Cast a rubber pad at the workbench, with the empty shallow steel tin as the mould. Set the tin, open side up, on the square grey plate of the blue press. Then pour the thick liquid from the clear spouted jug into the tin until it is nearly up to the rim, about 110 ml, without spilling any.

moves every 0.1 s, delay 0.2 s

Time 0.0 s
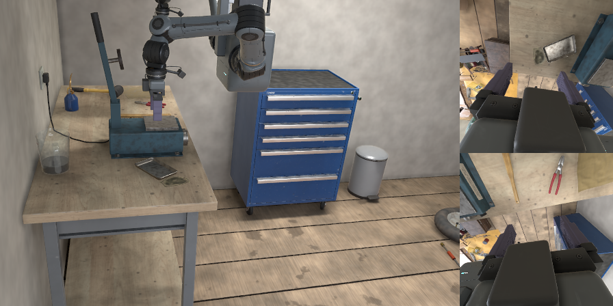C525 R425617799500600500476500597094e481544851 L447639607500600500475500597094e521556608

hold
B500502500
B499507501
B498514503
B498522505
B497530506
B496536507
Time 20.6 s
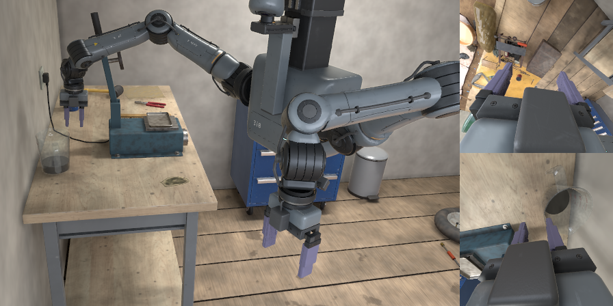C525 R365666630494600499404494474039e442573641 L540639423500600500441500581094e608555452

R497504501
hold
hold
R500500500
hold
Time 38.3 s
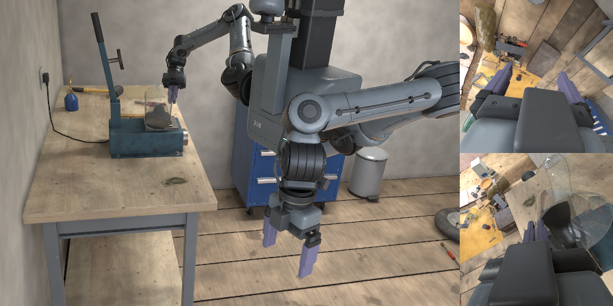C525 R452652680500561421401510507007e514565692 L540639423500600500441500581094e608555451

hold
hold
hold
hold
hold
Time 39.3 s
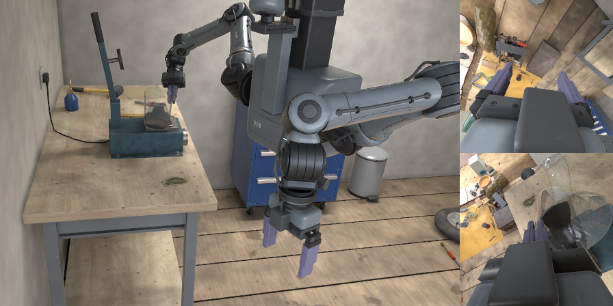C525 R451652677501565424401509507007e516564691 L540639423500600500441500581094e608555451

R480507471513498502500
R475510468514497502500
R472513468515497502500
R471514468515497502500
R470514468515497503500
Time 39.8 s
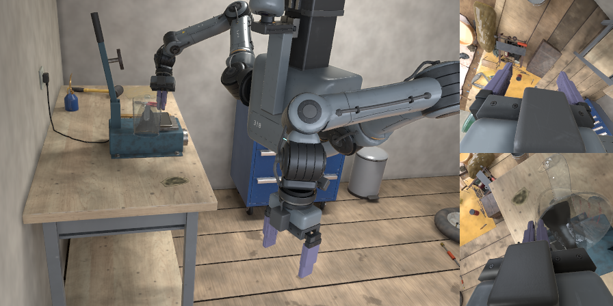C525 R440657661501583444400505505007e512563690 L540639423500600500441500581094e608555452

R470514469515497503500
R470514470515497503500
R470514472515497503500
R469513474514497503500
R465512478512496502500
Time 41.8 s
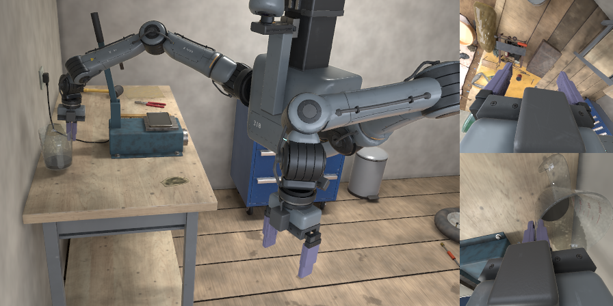C525 R363681630494600497403494476007e439582640 L540639423500600500441500581094e608556452

R498507500
R499504501
hold
hold
hold
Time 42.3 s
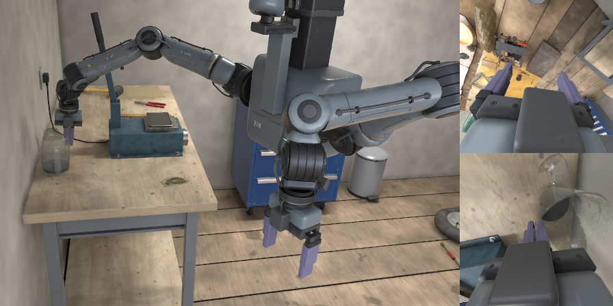C525 R361684630493600498403493475007e438584639 L540639423500600500441500581094e608556452

hold
R500501500500500499532
hold
R501501500
R501501500500500500500
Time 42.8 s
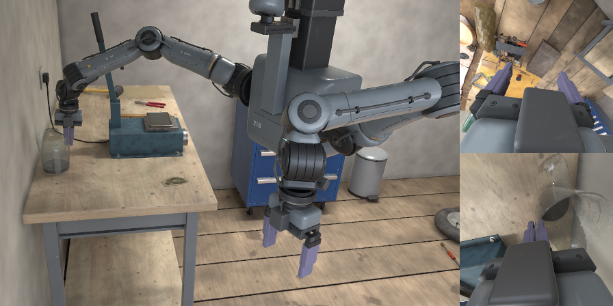C525 R361684630494600498403493475007e438584639 L540639423500600500441500581094e608556452

hold
hold
R500500500
hold
R500499500
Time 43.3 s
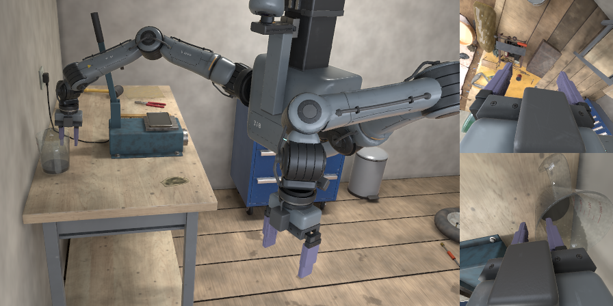C525 R361685630494600498403493475039e438584639 L540639423500600500441500581094e608556452

R500496500
R501492500
R501486500
R502480501500500500515
R504476500
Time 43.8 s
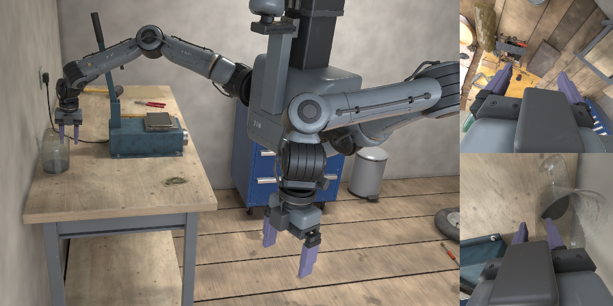C525 R362681630494600498403493475039e439582639 L540639423500600500441500581094e608556452

R507475499500500500536
R512477496
R517480495
R521485494
R521488493
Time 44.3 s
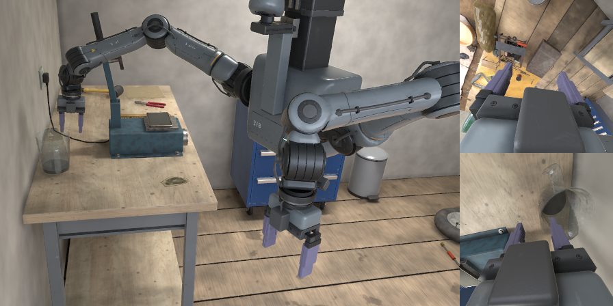C525 R367668629493600498403493475068e444573644 L540639423500600500441500581094e608556452

R516493495
R510496497
R505498498
hold
hold
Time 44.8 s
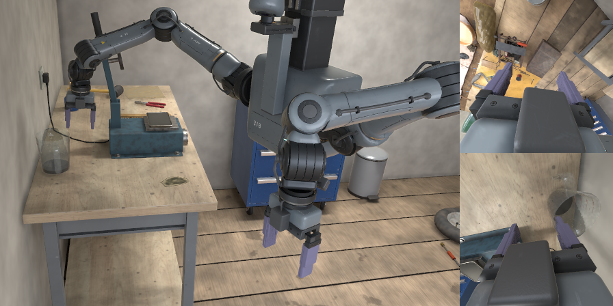C525 R375665627493600498403493475075e448569650 L540639423500600500441500581094e608556452

hold
hold
hold
hold
hold
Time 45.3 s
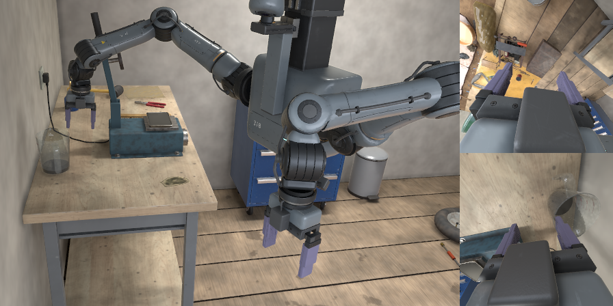C525 R375665627494600498403493475075e448569650 L540639423500600500441500581094e608556452

hold
hold
hold
hold
hold
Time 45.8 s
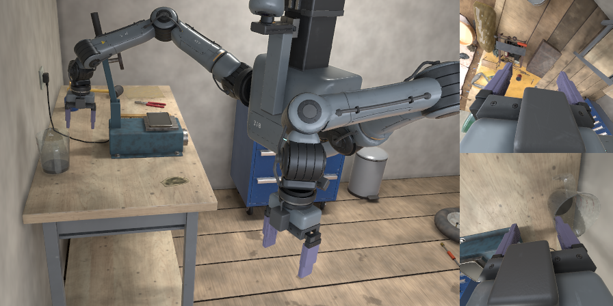C525 R374665627494600498403493475075e448569650 L540639423500600500441500581094e608556452

hold
hold
hold
hold
hold
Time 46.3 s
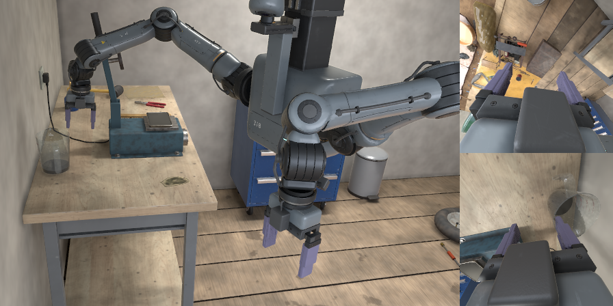C525 R374665627494600498403493475075e448569650 L540639423500600500441500581094e608556452

done
